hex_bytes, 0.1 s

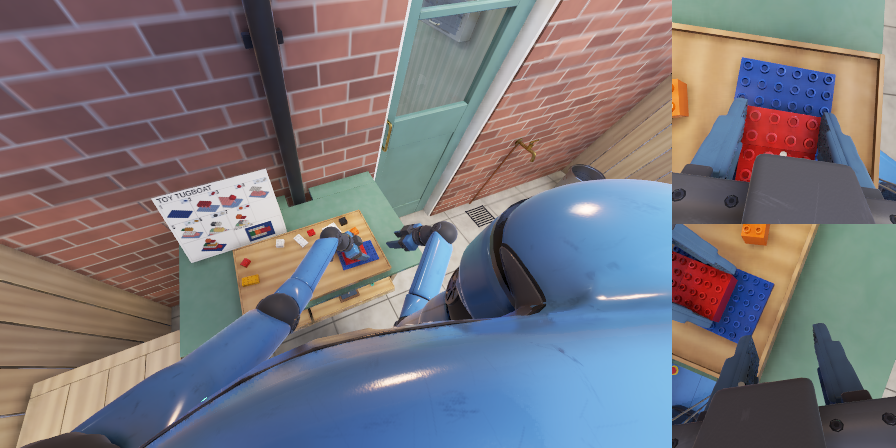R 231 773 430, -45 82 36, 62 0 78, 50. L 109 840 416, 56 80 19, 32 0 -95, 62. Base. Camera 898, 0 84 54, 100 0 0

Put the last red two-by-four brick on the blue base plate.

8008008008008008007857F07FF8188047EC800708800800800
